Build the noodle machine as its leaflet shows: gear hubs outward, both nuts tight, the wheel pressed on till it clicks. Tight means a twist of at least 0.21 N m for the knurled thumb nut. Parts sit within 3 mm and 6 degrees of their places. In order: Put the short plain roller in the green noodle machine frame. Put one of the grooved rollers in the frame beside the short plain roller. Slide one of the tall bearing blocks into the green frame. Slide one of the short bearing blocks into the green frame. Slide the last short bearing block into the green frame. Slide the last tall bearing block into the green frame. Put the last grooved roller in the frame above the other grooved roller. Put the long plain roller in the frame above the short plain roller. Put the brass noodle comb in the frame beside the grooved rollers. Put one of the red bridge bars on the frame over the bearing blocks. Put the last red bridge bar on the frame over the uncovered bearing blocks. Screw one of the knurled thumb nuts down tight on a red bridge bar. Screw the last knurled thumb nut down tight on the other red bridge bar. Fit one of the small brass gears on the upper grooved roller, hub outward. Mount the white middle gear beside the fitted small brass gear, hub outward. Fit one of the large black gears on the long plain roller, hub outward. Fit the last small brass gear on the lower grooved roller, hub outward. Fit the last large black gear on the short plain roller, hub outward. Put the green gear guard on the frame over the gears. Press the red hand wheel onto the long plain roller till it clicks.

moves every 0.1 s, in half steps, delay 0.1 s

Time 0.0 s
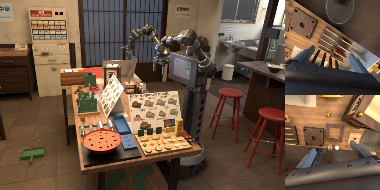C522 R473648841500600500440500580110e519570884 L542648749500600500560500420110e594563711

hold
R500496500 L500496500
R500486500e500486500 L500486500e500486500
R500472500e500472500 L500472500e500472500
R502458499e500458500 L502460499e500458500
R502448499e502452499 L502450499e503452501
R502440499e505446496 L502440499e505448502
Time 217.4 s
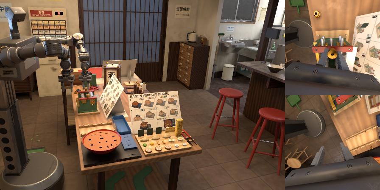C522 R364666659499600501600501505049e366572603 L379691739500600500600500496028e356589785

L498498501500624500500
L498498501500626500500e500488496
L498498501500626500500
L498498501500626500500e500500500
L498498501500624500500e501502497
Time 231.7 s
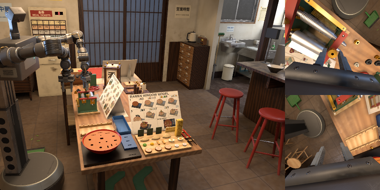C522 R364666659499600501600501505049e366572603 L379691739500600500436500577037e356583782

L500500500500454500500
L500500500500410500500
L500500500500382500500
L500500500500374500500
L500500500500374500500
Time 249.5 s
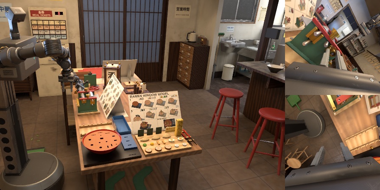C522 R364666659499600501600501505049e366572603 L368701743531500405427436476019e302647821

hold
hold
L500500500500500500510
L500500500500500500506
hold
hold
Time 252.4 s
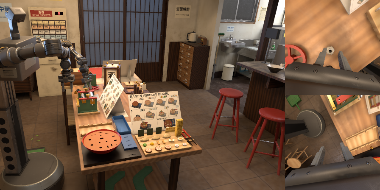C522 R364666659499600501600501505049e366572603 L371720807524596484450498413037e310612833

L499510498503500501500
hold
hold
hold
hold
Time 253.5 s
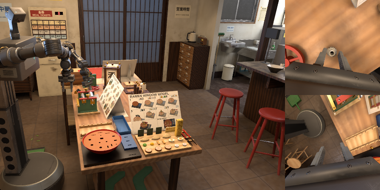C522 R364666659499600501600501505049e366572603 L371728807522597487451500413037e313616830

hold
hold
L499498498500500500463
hold
L500500500
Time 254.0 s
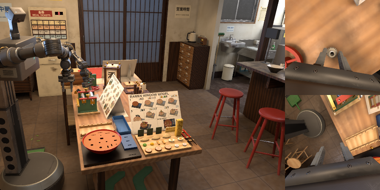C522 R364666659499600501600501505049e366572603 L371729807522597487451500413029e314618829

hold
hold
hold
L500488500
L499474498497498499500
L503458492487492495500
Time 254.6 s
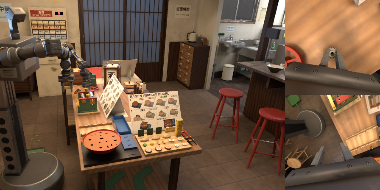C522 R364666659499600501600501505049e366572603 L371728807523597487451500413019e313617830

L504450483474484489500
L508450462454476484500
L508454436438468482500
L508454410423464482500
L508452395413464484500
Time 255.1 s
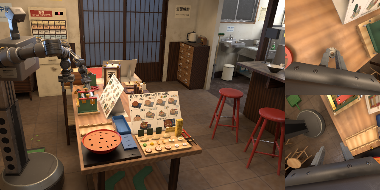C522 R364666659499600501600501505049e366572603 L373718798536585463466475409019e303615835

L505450387408468488500
L503448386406474492500
L496448391403480495500e483574481
L492454404404486499500e491588469
L490464418410492503500e494600459
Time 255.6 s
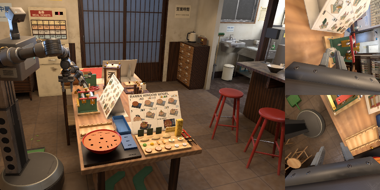C522 R364666659499600501600501505049e366572603 L373706772554538425481419445019e295627835

L491474430421498502500e492606449
L495486441441500503500e496594450
L503494445458502502500
L510498450
L511500459491500499500
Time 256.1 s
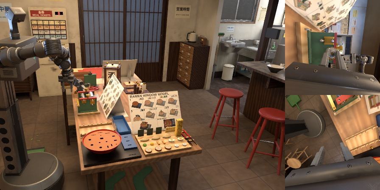C522 R364666659499600501600501505049e366572603 L373701757554497416484402493019e294648825

L507500475
hold
L499500498
hold
hold
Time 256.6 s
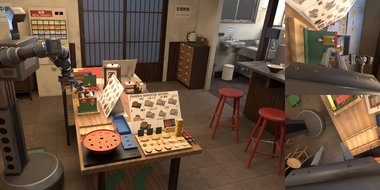C522 R364666659499600501600501505049e366572603 L374701753555496416484402495019e295651822

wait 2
L501498497
L502498495
L502498490
L502500488
L504500488
L504500490
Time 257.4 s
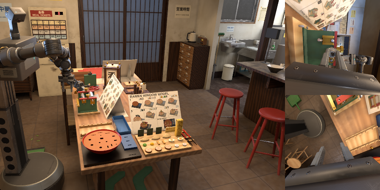C522 R364666659499600501600501505049e366572603 L375701751555496416484401495019e296651821

L504500490
L502500490
L502500488
L504498488
L504498488
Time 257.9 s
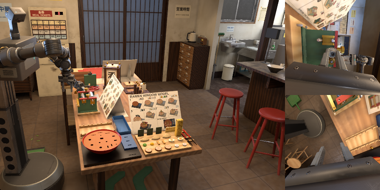C522 R364666659499600501600501505049e366572603 L375701749555496416484402494019e297652821

L504500488
L502500488
L504500490
L503500492
hold
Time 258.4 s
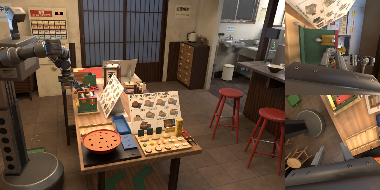C522 R364666659499600501600501505049e366572603 L376701746555496416484401494019e298652820

hold
hold
L499498498500500500510
L500498500500500500506
hold
hold
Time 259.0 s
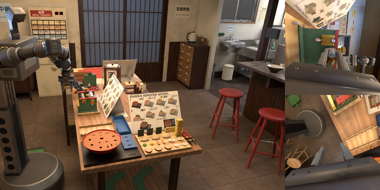C522 R364666659499600501600501505049e366572603 L376701745555496416484401495029e298652820

hold
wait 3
L489502515
L476502531
L466506549505502507500
L463510557510506513512
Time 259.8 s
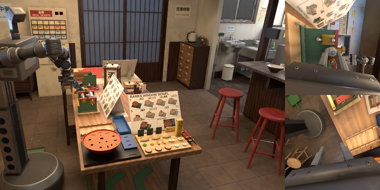C522 R364666659499600501600501505049e366572603 L375701748555496416484401494025e296652821

L462520574520508528500
L461528590531512543500
L463536609546512559500
L464540621555512570500
L464538632561508574500
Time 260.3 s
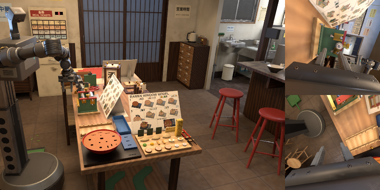C522 R364666659499600501600501505049e366572603 L365707770544533416514405471037e293628835

L462534637564504577500e539406516
L459532636567502574500
L456528633570498569500
L455526616567498561500
L456522598561496553500
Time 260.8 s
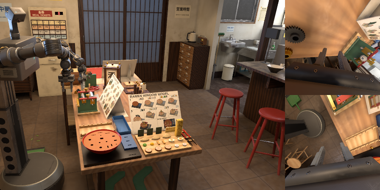C522 R364666659499600501600501505049e366572603 L356715799511582444555448435037e301614836

L463524574553496543500
L471528551543496532500
L483530527530498520500
L492528512518500512500
L497518503
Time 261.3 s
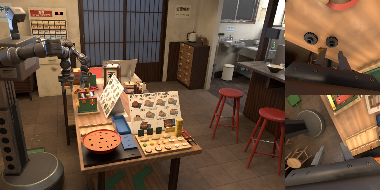C522 R364666659499600501600501505049e366572603 L348721815482596480568497426037e314613830

hold
hold
hold
hold
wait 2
L503514501
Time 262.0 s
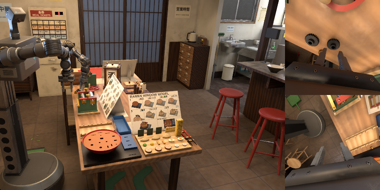C522 R364666659499600501600501505049e366572603 L348723816481597482567500426037e315614829

L503528501502500499500
L502534499
L502530499
L500518500
L498508501
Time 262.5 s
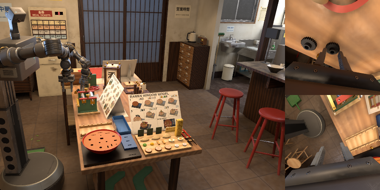C522 R364666659499600501600501505049e366572603 L348729816481597483567500426037e317617827

L500500500500500500500
L500500500500500500462
hold
hold
hold
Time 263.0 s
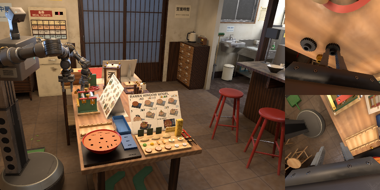C522 R364666659499600501600501505049e366572603 L348730816481597483567500426020e318618827

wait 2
L500486500
L501474497497502499500
L506460493490510496500
L512458486477520492500
L527460465463532483500
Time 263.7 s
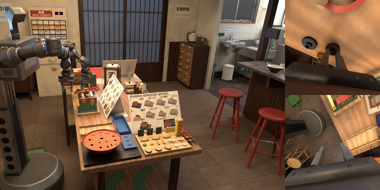C522 R364666659499600501600501505049e366572603 L349726815482596481566498425020e316616828

L543468443451542475500e507490497
L559472413444550465500
L570472393440552455500
L573470379439550447500
L572468375439546443500
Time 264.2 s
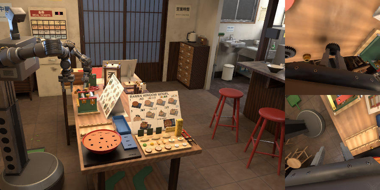C522 R364666659499600501600501505049e366572603 L360718800491586449531454417020e318615828

L569462378441542436500
L563458385443538431500
L553456404446532427500
L543456421448526426500
L532458441452518427500
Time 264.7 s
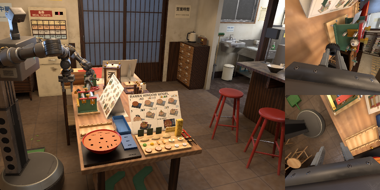C522 R364666659499600501600501505049e366572603 L375709773504554416471421447020e320624823

L522462454459512433500
L515474459470506448500
L514484455478502464500
L514494455488500481500
L512496460
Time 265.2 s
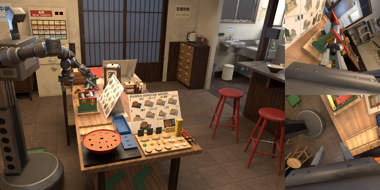C522 R364666659499600501600501505049e366572603 L381702761514522404429434475020e317636820

L509498475
hold
hold
hold
hold
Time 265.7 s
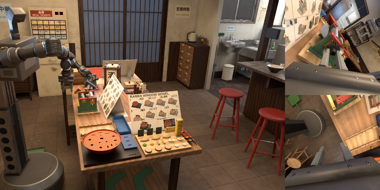C522 R364666659499600501600501505049e366572603 L383701755514520403427435476020e318638818

hold
hold
L498500496
L498500494499500498500
L496500491
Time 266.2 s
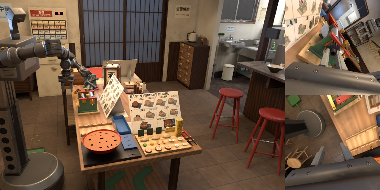C522 R364666659499600501600501505049e366572603 L383701755514520403428435476020e318638818

L498500490
L502500488
L504500488
L503500486
L503500486
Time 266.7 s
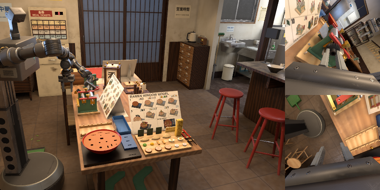C522 R364666659499600501600501505049e366572603 L383702753515519403427436476020e318639818

L502500488
L502500488
L502500488
L501500487
L502500488
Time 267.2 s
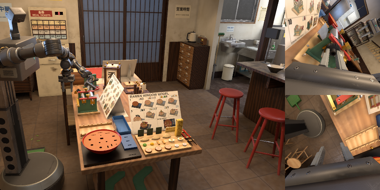C522 R364666659499600501600501505049e366572603 L384702750515519403427436476020e319639817

L504500488
L502500490
hold
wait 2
L499500498500500500510
L499500498500500500506
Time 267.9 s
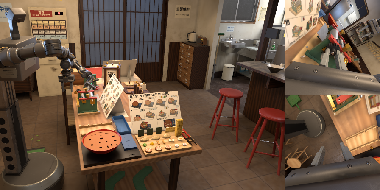C522 R364666659499600501600501505049e366572603 L385702748515519403427436476020e320640816

hold
hold
hold
hold
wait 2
L496496517
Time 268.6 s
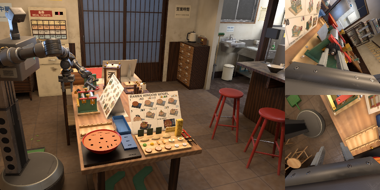C522 R364666659499600501600501505049e366572603 L384702748515519403427436476026e320640816

L493494535501500502500
L487494553504500505500
L483496559509500511512
L467506568519500525500
L450518577531500537500
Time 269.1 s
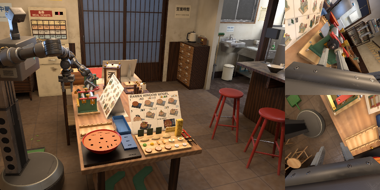C522 R364666659499600501600501505049e366572603 L381701760513526404432432472038e317634821

L424530583542496550500
L409534590551492559500
L397532597559486564500
L396526604564482565500
L396522608568476560500
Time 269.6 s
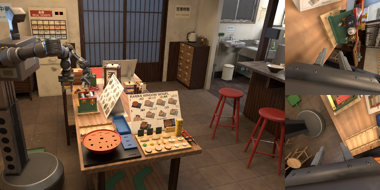C522 R364666659499600501600501505049e366572603 L362708779501561421466426442038e313619830

L399518611569472556500
L406518606570468549500
L412522601570466544500
L426528587567468535500e499482503
L442532569559470527500
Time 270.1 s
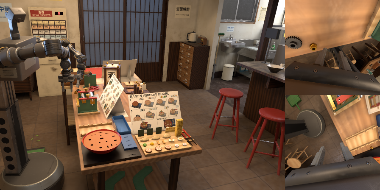C522 R363666659499600501600501505049e366572603 L340713804483591463512465407038e305607836

L458538550549476519500
L472540531540480512500
L485536517526488506500
L494530507515494505500
L498518501505498502500
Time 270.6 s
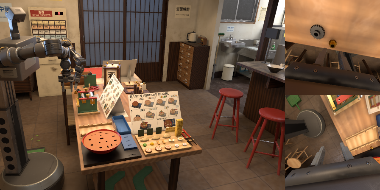C522 R364666659499600501600501505049e366572603 L332721814476597491531499405038e308609834

hold
hold
hold
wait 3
L503514501
L503528501
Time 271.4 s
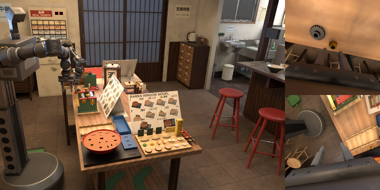C522 R364666659499600501600501505049e366572603 L331723814475597492531500405038e310610833

L500534500
L498530501
L500520500
hold
hold
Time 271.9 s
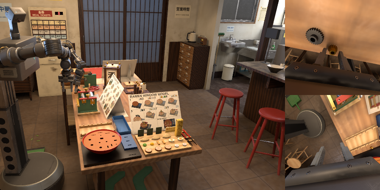C522 R364666659499600501600501505049e366572603 L332729814475596492531500405038e312614831

L500498500501498497462
hold
L500500500500500500500
hold
hold
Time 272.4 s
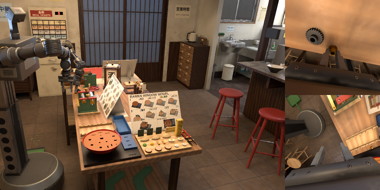C522 R364666659499600501600501505049e366572603 L332729814476597492532500405020e312614831

hold
L500488500
L502474499497502499500
L507460495487508495500
L512456488476516490500
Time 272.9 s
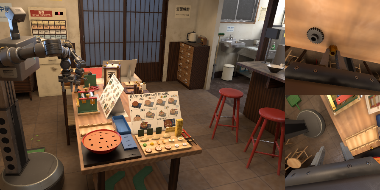C522 R364666659499600501600501505049e366572603 L332726813476597490529497404020e310612833

L526460470461528484500
L539468449449538476500
L552474422438546465500
L557476403434548456500
L559476387435546447500e496516500
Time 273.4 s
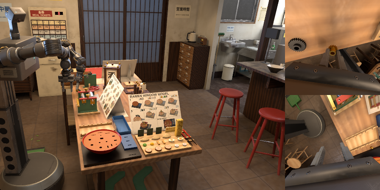C522 R364666659499600501600501505049e366572603 L342718800489589456494455411020e305610835

L556474379437544442500
L552472381441540436500
L550472386443534431500
L548472396445528425500
L545474405447524425500
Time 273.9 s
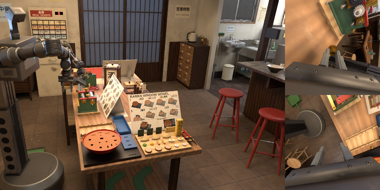C522 R364666659499600501600501505049e366572603 L354712775507563422445438445020e305616834

L542480420455516428500
L539488427462510435500
L533494434473504451500
L527498439482500466500
L520498448490500482500
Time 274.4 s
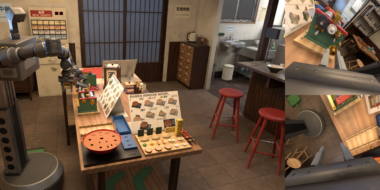C522 R364666659499600501600501505049e366572603 L363709757520528406412462470020e306632828

L514500460
L509498475
hold
hold
hold
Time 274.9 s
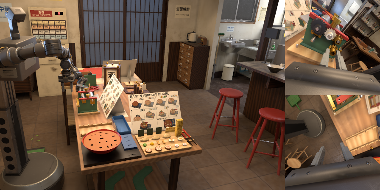C522 R364666659499600501600501505049e366572603 L366709750522525406411466471020e308636825

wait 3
L499500498
L500500494498498501500
L500500489
L502500488
L504500488
